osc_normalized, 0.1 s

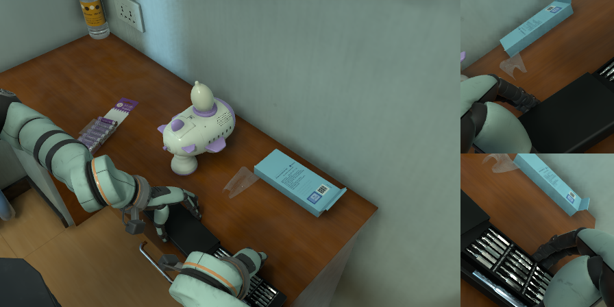R 452 -75 15, -2 11 -99, 99 16 0, 55, tips 10 7 104, 20 75 105, 6 75 105. L 430 77 15, 4 -26 -97, -99 -14 0, 62, tips 10 -5 104, 17 -80 107, 4 -78 105. Base. Camera 253 -322 678, 41 55 -73, 80 -60 -1

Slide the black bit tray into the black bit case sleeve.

[0.000, 0.000, 0.000, 0.000, 0.000, 0.000, -0.01, 0.000, 0.000, 0.000, 0.000, 0.000, 0.000, 0.000, 0.000, 0.000, 0.000, 0.000, 0.000, 0.000, 0.000, 0.000, -0.16, 0.000, 0.000, 0.000, 0.000, 0.000, 0.000, 0.000, 0.000, 0.000, 0.000, 0.000, 0.000]
